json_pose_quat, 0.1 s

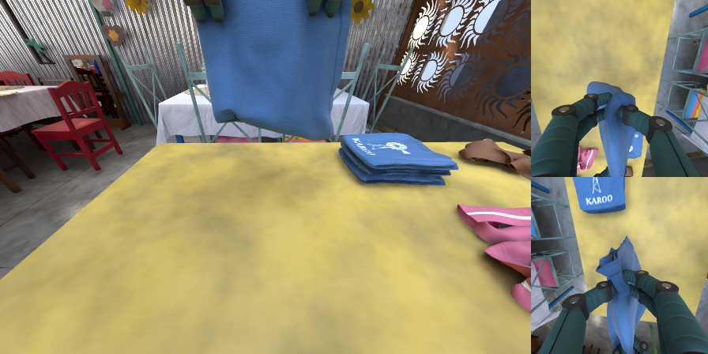R 509 -70 1114, 17 2 -98, -98 -1 -17, 2, tips 0 -7 145, 12 10 147, -12 14 145. L 508 71 1108, 17 0 -99, 99 0 17, 0, tips 0 0 143, 12 -17 146, -12 -18 145. Base. Head 0 35. Camera 197 1 1057, 82 0 -57, 0 -100 0
{"right": {"position": [0.509, -0.070, 1.114], "rotation": [0.067, -0.707, 0.702, -0.057], "gripper": 0.002, "thumb": [0.000, -0.007, 0.145], "index": [0.012, 0.010, 0.147], "middle": [-0.012, 0.014, 0.145]}, "left": {"position": [0.508, 0.071, 1.108], "rotation": [0.059, 0.705, 0.704, 0.061], "gripper": 0.000, "thumb": [0.000, 0.000, 0.143], "index": [0.012, -0.017, 0.146], "middle": [-0.012, -0.018, 0.145]}, "base": [0.000, 0.000, 0.000], "head": [0.000, 0.609]}

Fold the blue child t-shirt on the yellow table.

{"right": {"position": [0.508, -0.071, 1.114], "rotation": [0.068, -0.706, 0.702, -0.056], "gripper": 0.000, "thumb": [0.000, 0.017, 0.131], "index": [0.012, -0.010, 0.137], "middle": [-0.012, -0.001, 0.139]}, "left": {"position": [0.508, 0.070, 1.108], "rotation": [0.059, 0.705, 0.704, 0.062], "thumb": [0.000, -0.018, 0.131], "index": [0.012, 0.001, 0.138], "middle": [-0.012, -0.004, 0.139]}, "base": [0.000, -0.028, 0.002]}
